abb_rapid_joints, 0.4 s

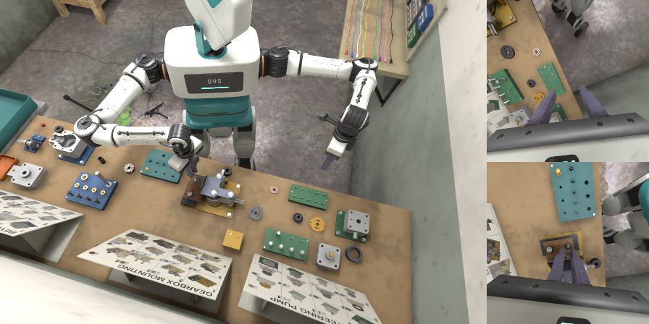R joints 87 35 -80 116 91 -98 -151, 380 -112 139, -1 0 -100, -79 61 0, 16. L joints 103 75 -87 106 98 -105 -93, 401 401 213, 0 0 -100, -82 58 0, 60. Torso joints 393. Base. Camera 853 30 1090, -47 6 -88, 8 100 2
T_ROB_R: MoveAbsJ [86.5,34.8,-80.3,116.0,91.1,-98.3,-151.2], vmax, fine, tool0;
T_ROB_R: g_MoveTo 16.2;
T_ROB_L: MoveAbsJ [103.5,75.4,-86.5,106.0,98.0,-104.9,-93.4], vmax, fine, tool0;
T_ROB_L: g_MoveTo 60.3;
Set_torso [393.3];
Set_base [0.0,0.0,0.0];

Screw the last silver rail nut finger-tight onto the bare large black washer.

T_ROB_R: MoveAbsJ [82.3,35.2,-83.2,116.4,85.7,-95.1,-152.1], vmax, fine, tool0;
T_ROB_R: g_MoveTo 0.1;
